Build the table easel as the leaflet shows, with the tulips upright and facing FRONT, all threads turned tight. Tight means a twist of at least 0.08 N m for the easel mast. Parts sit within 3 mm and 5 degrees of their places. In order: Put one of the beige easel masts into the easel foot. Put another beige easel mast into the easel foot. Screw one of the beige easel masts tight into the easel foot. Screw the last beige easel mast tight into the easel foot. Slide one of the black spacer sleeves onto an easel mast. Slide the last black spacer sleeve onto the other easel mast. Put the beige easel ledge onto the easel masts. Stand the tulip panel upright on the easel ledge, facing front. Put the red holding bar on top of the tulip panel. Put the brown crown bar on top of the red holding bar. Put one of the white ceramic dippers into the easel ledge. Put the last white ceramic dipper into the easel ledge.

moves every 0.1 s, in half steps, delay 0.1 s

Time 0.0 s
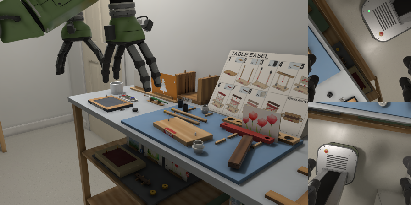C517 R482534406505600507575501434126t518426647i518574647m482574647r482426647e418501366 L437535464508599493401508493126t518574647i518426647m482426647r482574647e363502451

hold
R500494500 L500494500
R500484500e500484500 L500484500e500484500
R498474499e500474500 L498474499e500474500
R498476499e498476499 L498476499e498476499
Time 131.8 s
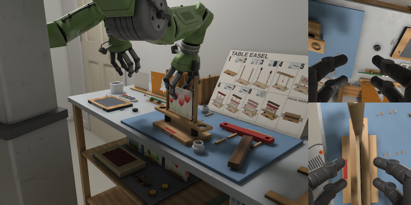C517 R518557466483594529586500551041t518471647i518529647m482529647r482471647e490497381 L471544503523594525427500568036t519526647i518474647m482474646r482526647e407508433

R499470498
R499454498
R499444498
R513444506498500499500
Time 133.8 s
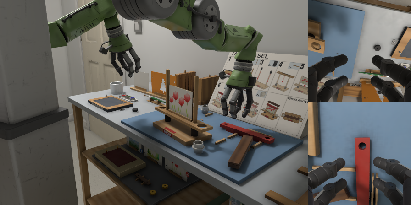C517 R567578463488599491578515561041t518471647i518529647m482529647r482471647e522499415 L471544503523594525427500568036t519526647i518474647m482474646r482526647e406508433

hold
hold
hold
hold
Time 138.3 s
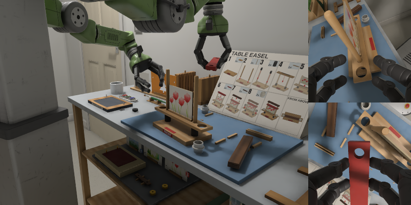C517 R542530458505600502401505516025t519480646i518521647m482520646r482478646e498494394 L498557493548558434412524458040t519528647i518472647m482472646r482528647e431493474

R432494484498420493500 L534520477458492515500
R432502482498422493500 L540526464462492514500
R446516486497440495500 L537528453479494508500
R464526489497460497500 L532528447
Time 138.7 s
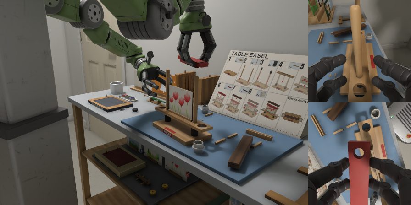C517 R528530455509599506409511461025t519480646i518521647m482520646r482478646e492499386 L506561487547541422414501449040t519528647i518472647m482472646r482528647e441492483

R481524492498480499500 L528526448
R493516496 L523518457500500500500
R498508499 L514512473
L506506487
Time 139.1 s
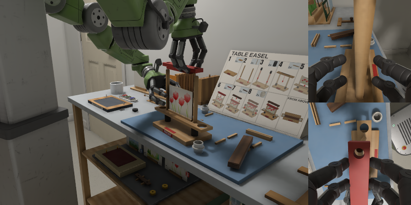C517 R525534454509599505415511449025t519480646i518521647m482520646r482478646e491502385 L512566477546541421414500449040t519528647i518472647m482472646r482528647e444495478

L501502496
hold
L497498497
hold
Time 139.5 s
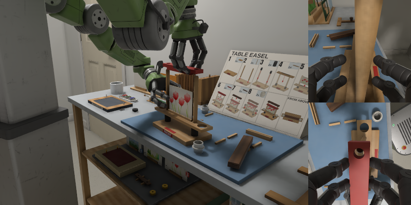C517 R525534454509599505414510449025t519480646i518521647m482520646r482478646e491502385 L513567476547541421414500449040t519528647i518472647m482472646r482528647e444495478

hold
R498508499500496500500 L497498497t500497500i500503500m500503500r500497500
R498516499500494500500 L497498497t500495500i500506500m500505500r500495500e492510491
R499520498e499506498 L497498497t500495500e492510491
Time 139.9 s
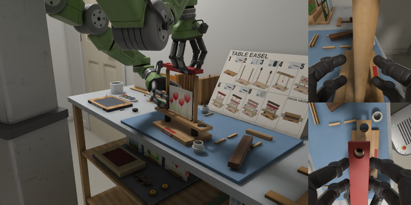C517 R525536454509599505416510447025t519480646i518521647m482520646r482478646e491503385 L512567476547541421414500449035t519525647i518474647m482474646r482526647e443496477

R499520498500498500500e499502496 Lt500495500i500506500m500505500r500495500e497502497
R499522498 Lt500495500i500506500m500505500r500495500
R499522498 Lt500495500i500506500m500505500r500495500
R498522499 Lt500495500i500506500m500505500r500495500
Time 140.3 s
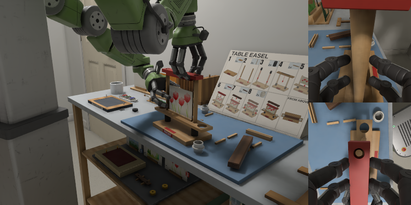C517 R525541454509599505416510447025t519480646i518521647m482520646r482478646e491505384 L512567476547541421414500449023t519520647i518480647m482479646r482521647e443497477

R498522499 Lt500495500i500506500m500505500r500495500
R498520499 Lt500495500i500506500m500505500r500495500
R499518498 Lt500495500i500506500m500505500r500495500
R499514498 Lt500495500i500506500m500505500r500495500
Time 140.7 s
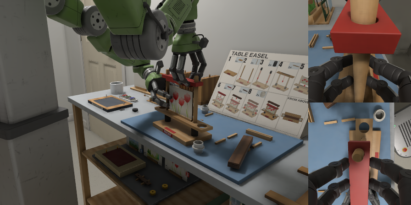C517 R525545454509599505416510447025t519480646i518521647m482520646r482478646e491507383 L512567476547541421414500449010t519513647i518487647m482485646r482515647e443497477

R499510498 Lt500495500i500506500m500505500r500495500
R498504499 Lt500495500i500506500m500505500r500495500
Lt500497500i500502499m500505500r500495500
Lt500500499i500501499m500505500r500495500
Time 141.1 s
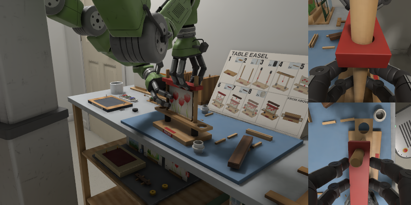C517 R525548454509599505416510447025t519480646i518521647m482520646r482478646e490508383 L512567476547541421414500449001t519509647i518492648m482490647r482510647e443497477

Lm500502500r500499500
Lt500491496i500514494m500510495r500489495
R499500498 Lt500483492i500524487m500520488r500479488
R499502498 Lt500478489i500531482m500528483r500471482
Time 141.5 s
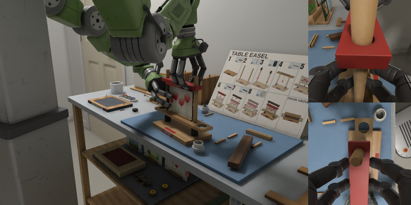C517 R525548454509599505416510447025t519480646i518521647m482520646r482478646e490508383 L512567476547541421414500449000t519508646i518493647m482493646r482508646e443497477

R499506498 Lm500527484e495508494
R498508499
R498512499 Lr500473484
R498512499
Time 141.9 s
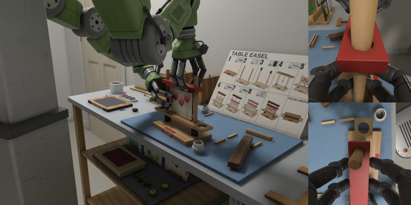C517 R525550454509599505416510447025t519480646i518521647m482520646r482478646e490509383 L512567476547540421414500449000t519507646i518493647m482493646r482507646e442498476

R499508498
hold
Ri500483493
hold
Rt500509497i500487495m500490497r500510497 Lt500485493i500523488m500521489r500479489
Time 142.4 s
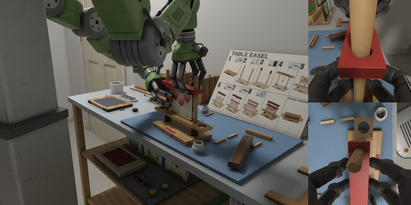C517 R525551454509599506416510447025t519479646i518520646m482519646r482478646e490509382 L512567476547540421414500449000t519507646i518493647m482493646r482507646e442498476

Rt500503499i500496499m500496499r500503499 Lt500495498i500508497m500507497r500492497
Rt500499500i500501500m500501500r500499500 Lt500501500i500499500m500499500r500501500
Rt500499500i500501500m500501500r500499500 Lt500501500i500499500m500499500r500501500
Rt500498500i500502500m500502500r500498500 Lt500502500i500499500m500499500r500502500
Rt500498500i500502500m500502500r500498500 Lt500502499i500498499m500498499r500502499
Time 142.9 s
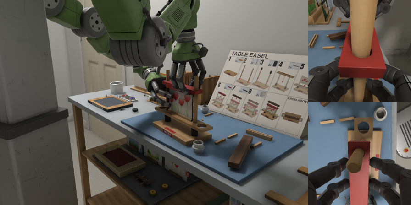C517 R525551454509599505416510447029t519477647i518523647m482521646r482476646e490509382 L512567476547540421414500449002t519509647i518491647m482491646r482510647e442498476

Rt500494500i500506500m500506500r500495500 L497498497t500505499i500493499m500495499r500505499
Ri500506500m500507500r500495500 Lt500511500i500488499m500489500r500511500
Rr500497500 Lt500511501i500489500m500489501r500511501
hold
